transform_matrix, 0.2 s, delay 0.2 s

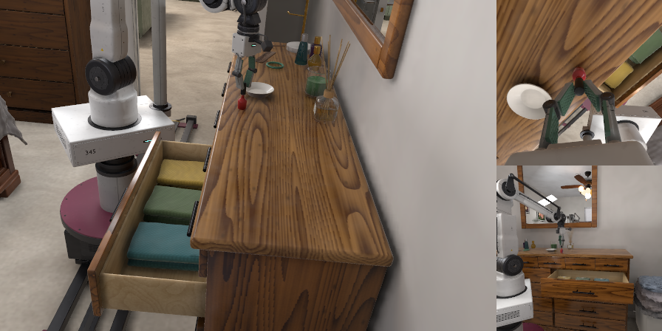R 452 285 357, 0 0 -100, 24 -97 0, 16. Camera 1530 -411 841, -71 49 -52, 52 85 8
matrix: 0.970 0.243 -0.003 0.452 0.243 -0.970 0.001 0.285 -0.003 -0.001 -1.000 0.357; gripper: 0.016

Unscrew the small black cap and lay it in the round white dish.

matrix: 0.969 0.246 -0.003 0.452 0.246 -0.969 0.001 0.285 -0.002 -0.002 -1.000 0.369; gripper: 0.000
